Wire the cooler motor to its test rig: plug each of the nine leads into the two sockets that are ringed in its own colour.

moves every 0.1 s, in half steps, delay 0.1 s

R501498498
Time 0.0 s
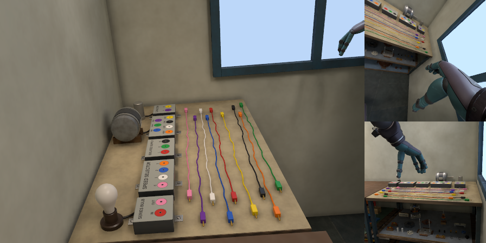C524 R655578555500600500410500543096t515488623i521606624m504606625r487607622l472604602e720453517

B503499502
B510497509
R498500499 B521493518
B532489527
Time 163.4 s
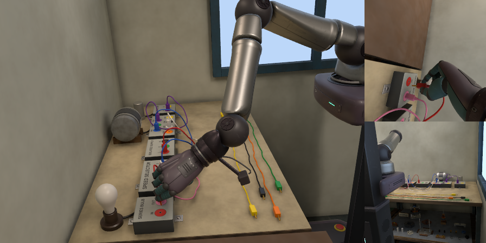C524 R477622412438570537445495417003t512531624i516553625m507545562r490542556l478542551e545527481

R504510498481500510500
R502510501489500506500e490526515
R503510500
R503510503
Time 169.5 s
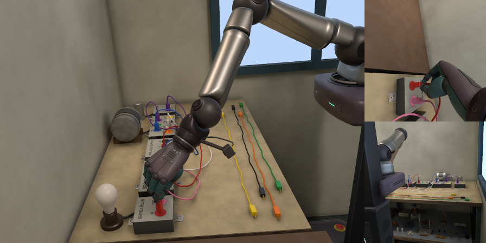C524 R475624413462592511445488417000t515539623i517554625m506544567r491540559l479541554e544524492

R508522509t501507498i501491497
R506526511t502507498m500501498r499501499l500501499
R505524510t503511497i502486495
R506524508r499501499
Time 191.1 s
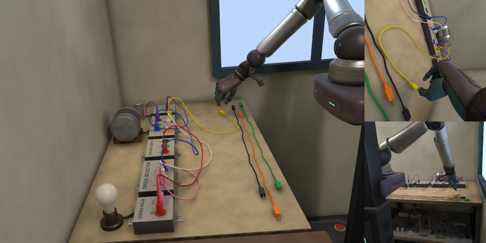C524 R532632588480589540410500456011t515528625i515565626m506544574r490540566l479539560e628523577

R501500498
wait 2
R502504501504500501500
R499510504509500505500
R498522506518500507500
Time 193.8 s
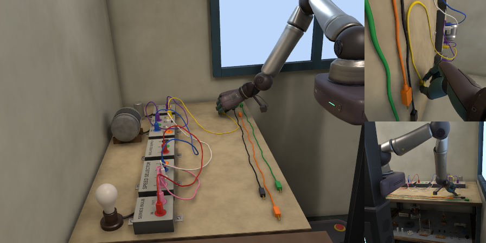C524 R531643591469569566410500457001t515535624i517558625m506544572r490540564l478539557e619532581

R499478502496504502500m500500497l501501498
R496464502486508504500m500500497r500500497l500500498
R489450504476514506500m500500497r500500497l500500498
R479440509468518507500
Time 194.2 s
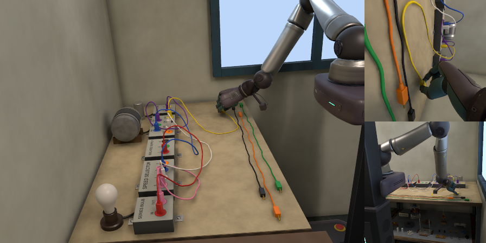C524 R531641591469570565409499458001t515535624i516558625m507544569r490540561l479540555e619529580

R471436512462522507500m500500497r500501497l500501498
R461436517458524506500
R456440520457526507500i505474487m500500497l500501498
R450444521455526509500
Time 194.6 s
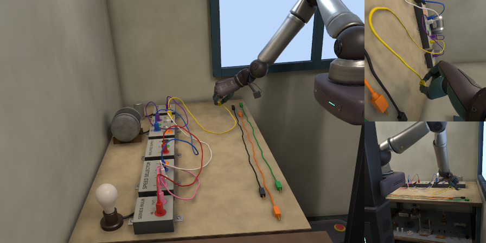C524 R527632592474581553405489470001t515535624i516558625m507544565r490540558l478541552e622523578

R448450521455526509500m500501498r500501499l500501499
R443454522455526509500
R441458523455526509500
R438462523455524509500r499502499
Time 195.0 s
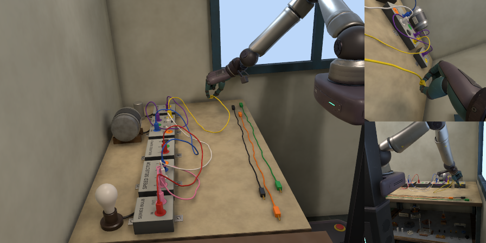C524 R518624595477591535403480489001t515535624i517558625m507545563r490541556l478542551e621521577

R438466523455524509500
R438470523457526507500
R438474523457526507500
R435478523458526509500
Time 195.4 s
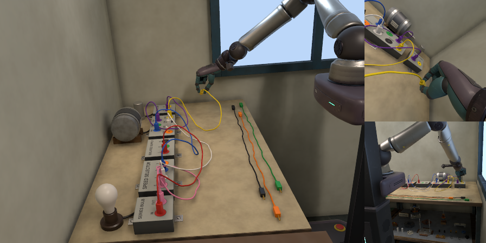C524 R508619599476596514403475508001t515535624i517558625m507545563r490543556l478542551e616522577

R435482523458526509500
R433486522455526509500
R433490522455526509500
R433494522455526509500
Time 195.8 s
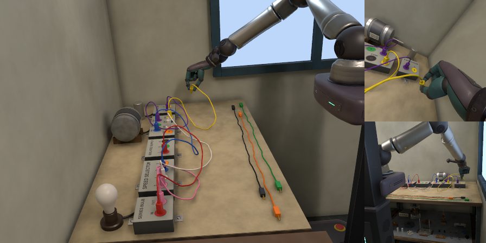C524 R497616602473596494407476528001t515535624i517558625m507545563r490543556l478542551e607525577

R433500519457526507500e436534495
R433504519458526509500e434538493
R436512516458526509500t506528487
R439520516458526509500
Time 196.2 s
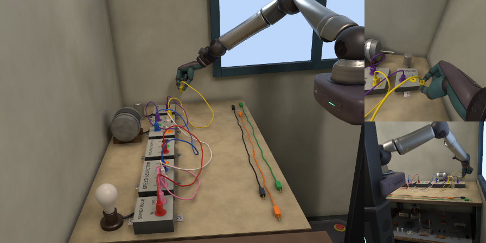C524 R485616604467591474413482547001t514535624i517558625m507545563r490543556l478542551e597530576

R448526514457524507500
R460534510458524509500
R473532506462522507500
R486530504471518506500
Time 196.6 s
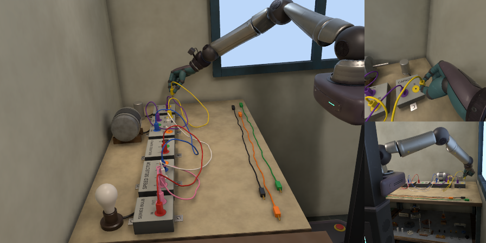C524 R476619606459581458421492561001t515536624i517558625m507545563r490543556l478542551e588539575

R496520502480514504500
R500512500489508504500
R501504498
hold
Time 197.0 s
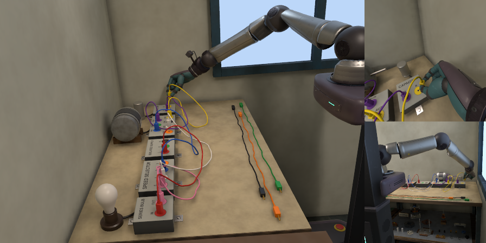C524 R473623606453573451427500569001t515536624i517558625m507545563r490543556l478542551e587545576

hold
R495498488498500499500
R490498478498500496500
R487502470497500495500
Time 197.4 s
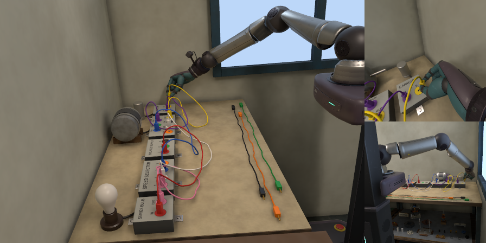C524 R473624606453573450428500569001t515536624i517558625m507545563r490543556l478542551e587546576

R488504471
R491508479
R495510488
R498510493
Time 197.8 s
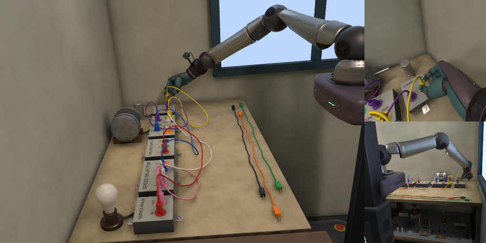C524 R471625602454573449428503569001t515536624i517558625m507545563r490543556l478542551e584544574

R501510496
R503508497
R501508498
R501506498
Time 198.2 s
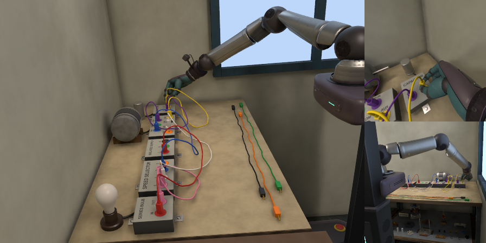C524 R471627601454573449428503569001t515536624i517558625m507545563r490543556l478542551e584546574

hold
hold
hold
R501504496509498489500t505531485i505470484
R500510494517498480500i506469484
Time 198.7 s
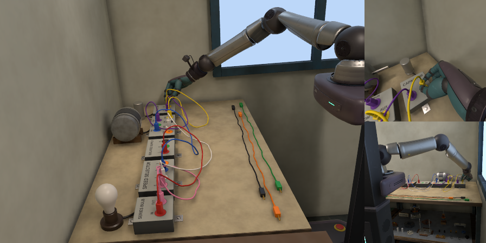C524 R471627601454573449428503569001t516536624i517558625m507545563r490543556l478542551e584546574

R497510492528498471500t506532484i506469483
R498512490533498468500t505532484
R499510489536498465500
R502510489534498466500
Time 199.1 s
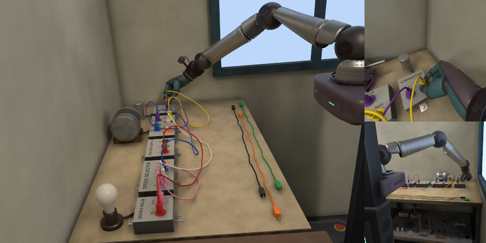C524 R470629601464584459428503569001t516536624i516558625m507545563r490543556l478542551e576540568

R504516490
R508522491510500488500
R507526492501500496500
R507530492498500499500
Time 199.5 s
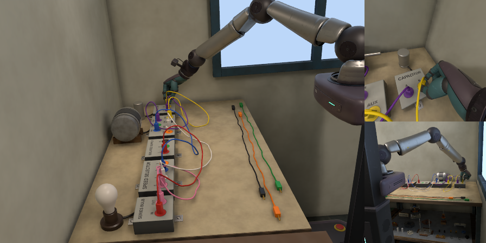C524 R470629601476593472428502569001t517536624i516558625m507545563r490543556l478542551e567533559

R506530490
R508532488t501532484
R508532488
R508530491
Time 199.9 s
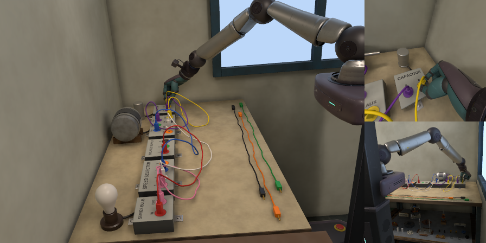C524 R471630601475593472428501569000t519536623i516558625m507545563r490543556l478542551e568534560

R502516494
R500498497
R498496496
hold
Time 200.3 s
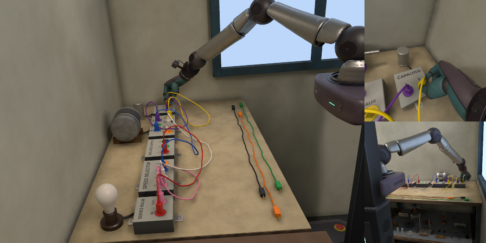C524 R471631601475593472428502569000t518536623i516559625m507545563r490543556l478542551e568535560

hold
hold
Rt501517494i503483494
Rt501500500i500499500
Rt500498500i500502500
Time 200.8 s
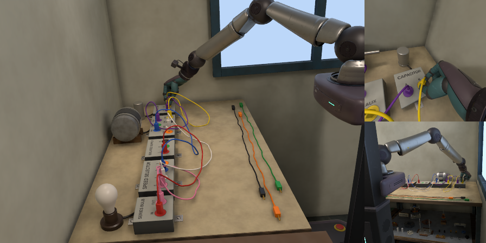C524 R471631601476593471428503569001t518536624i516559625m507545563r490543556l478542551e567534559

Rt500496500i500504500
Rt500496500i500504500
R501498498t500497500
Rt500497500i500501500m500500502r500499501l500499501
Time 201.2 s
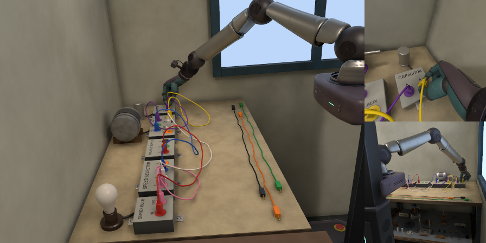C524 R470631600476593471428503569008t518531624i516563625m507545563r490543556l478542551e567534559

Rt499498500m500501504r500499502l500500503
R504494501t498498500i499500500m500500505r500498506l501498505
R507484504i499501500m500499508r500499504l501499503
R514466512r501497504l501498505
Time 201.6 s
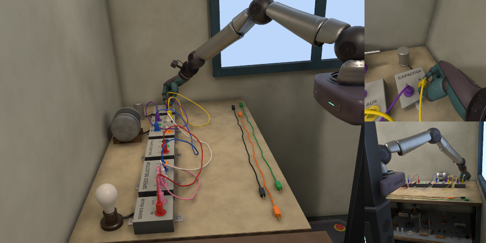C524 R470631601476593471428503569010t516529624i515564625m507545567r490541560l478540555e567534559

R523442520m499500503r500498503
R534422525504496498500m499500502r500499503l500499504
R546404527512490495500r500500502
R565404522519482493500
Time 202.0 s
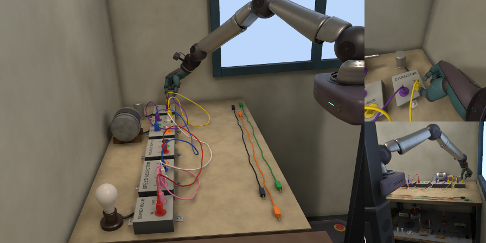C524 R474622604477593472427503568011t516529624i515565625m506544572r490539564l478539559e570529560

R585412512528476490500m500500502r500501502l501500500
R602432501529472488500
R616454492533470486500m500500501
R624478486533470486500
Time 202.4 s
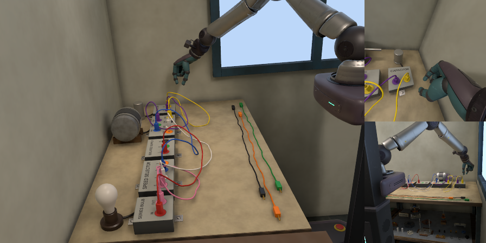C524 R488609607485597484419497558011t516529624i515565625m506544574r490540566l479539559e580515559

R626496480533468486500
R627510475533468486500
R626522474533468486500
R624532476535470488500
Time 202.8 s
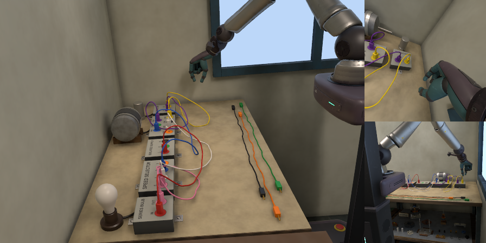C524 R508608605494600501410494542011t516529624i515565625m506544574r490540566l479539559e594504559

R622542476535470488500
R619552476536470486500
R613560476534468485500
R602568477533468486500
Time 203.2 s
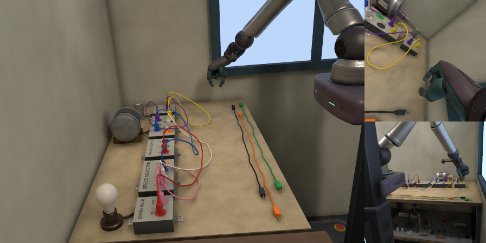C524 R528616603499598520403494525011t516529624i515565625m506544574r490540566l479539559e608501561

R588574481533470486500
R567572484530472489500
R547562488528476490500
R529546494521482491500
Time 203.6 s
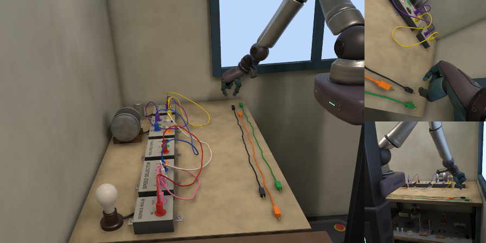C524 R541626601501593536400497509011t516529624i515565625m506544574r490540566l479539559e614504565

R515528495512488495500
hold
hold
R501500498501500498500
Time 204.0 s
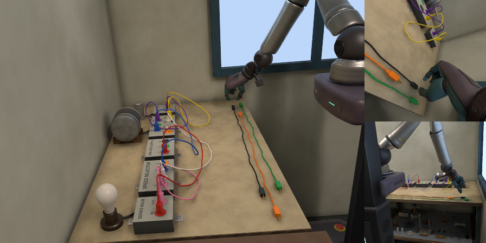C524 R545632601500590544400500501011t516529624i515565625m506544574r490540566l479539559e613507568

hold
hold
hold
R502504501504500501500
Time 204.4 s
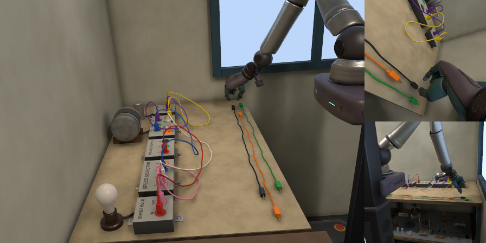C524 R545632601501589545400501501011t516529624i515565625m506544574r490540566l479539559e612507567

R500510506510500501500
R501524508521500500500
R499534510530500499500
R499544507537500500500e430542511
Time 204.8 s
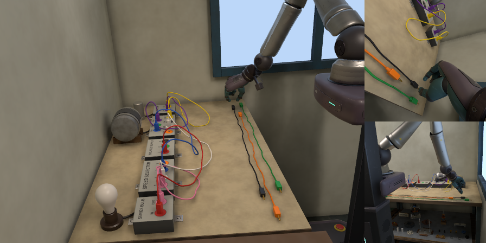C524 R545634602500586551400500501011t516529624i515565625m506544574r490540566l479539559e610508568

R502546504540500500500
R502542501538500499500
R503534500533500499500
R501522498524500500500
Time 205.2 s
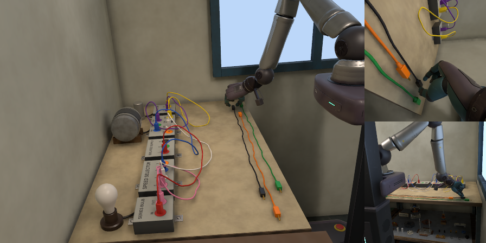C524 R544641604500574567400500501011t516529624i515565625m506544574r490540566l479539559e599515569

R503514497
hold
hold
hold
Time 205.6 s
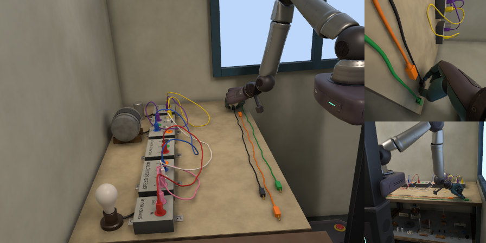C524 R544643604500568573400500501011t516529624i515565625m506544574r490540566l479539559e593520570

hold
Rt499503501i500495500
hold
Rt500504500i501494500
Rt500506500i501494500
Ri501494500
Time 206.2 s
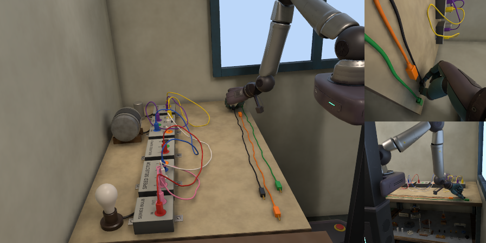C524 R545643604500568573400500501007t515531625i515561626m506544574r490540566l479539559e593520570

Rt500501499i500498499
Rt501511496i502488495m500500498r500500499l500500499
Rt502522491i504479490m500500497r500500497l500500497
Rt502518494i503484494l501500497
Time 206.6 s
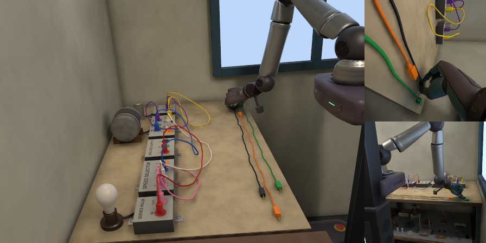C524 R544643604500568573400500501003t515533624i516558625m506544574r490540566l479539559e593520570

Rt502514495i501487495m500500497r500500497
R501500496t503516494i499484493m500500497r500500497l501501497
R501490498t504515495i501485494m500500497
R498476496497502503500t503512496i502488496m500500497r500500497
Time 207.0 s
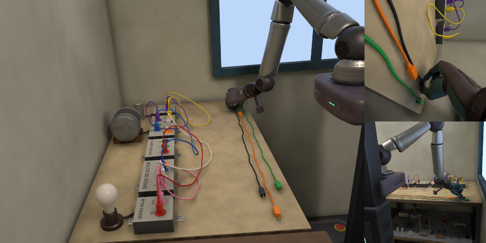C524 R545643604500568573400500501002t514534624i517557625m506544571r490540562l479539556e593520570

R494460492492508509500m500500497r500501497l500500498
R486446485484514515500m500500497l500500498e527454484
R476436479476520522500m500500497r500501498l500500498e531448479
R465434470472524526500e528448477
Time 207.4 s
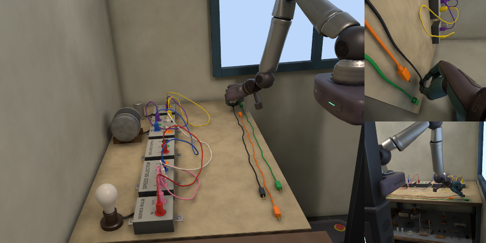C524 R544638603500571570400496504002t515534624i516558625m506544567r490541559l479540553e595516568

R458436463471526528500m500500497r499501498l500501499e519454475
R453442459469528529500
R452448458469528529500
R449452455467528529500m500501499r500502499l500501499
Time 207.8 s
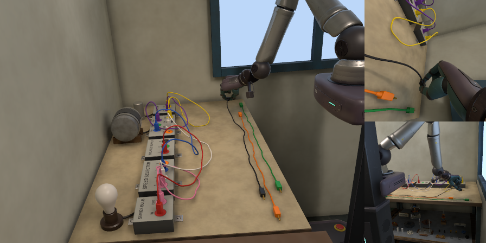C524 R537629597498581558403484520002t515534624i516558625m506544563r490542557l479541552e599508564

R446456456467528529500
R444460454468528531500
R444464454469528529500
R442468455469528529500e492496493
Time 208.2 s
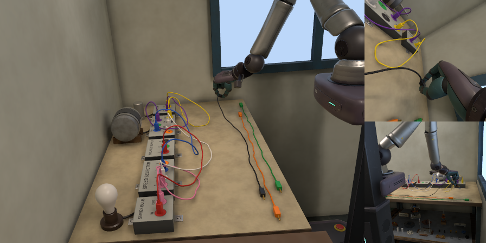C524 R528622589492590543412474539003t515534624i516558625m506545562r490543556l478542551e600504561

R442470455469528529500e493500496
R440474453469528529500e492506501
R440478453469528529500
R439480455469528529500
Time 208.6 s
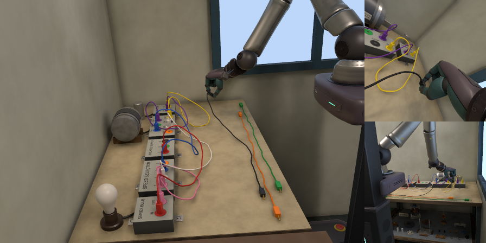C524 R520618583484594530422469555003t515534624i516558625m506545562r490543556l478542551e598503560

R437482456467528529500
R437486456467528529500
R437490456468528531500
R437492456469528529500e473538519
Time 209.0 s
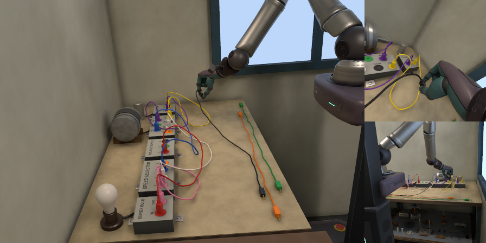C524 R508615574471595514439470574003t515534624i516558625m506545562r490543556l478542551e595506561

R435498456469528529500
R433502458469528529500
R435508459468528531500
R435514462468528531500
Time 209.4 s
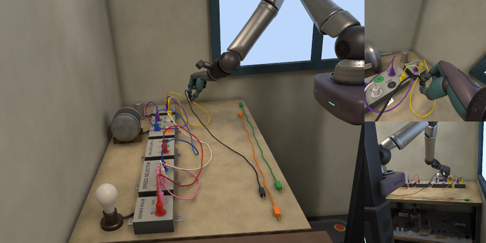C524 R496614566457590504457476587003t515534624i516558625m506545562r490543556l478542551e590512564

R438520465468528531500
R446528471469526529500
R456534478471526528500
R471536485473524525500e482572521
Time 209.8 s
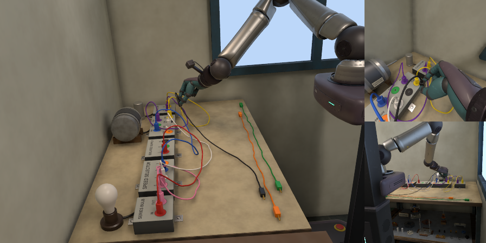C524 R485617560443582496474487596003t515534624i516558625m506545562r490543556l478542551e584522566

R482530490477520520500e489564519
R494522495484514515500
R498512499
R501506498
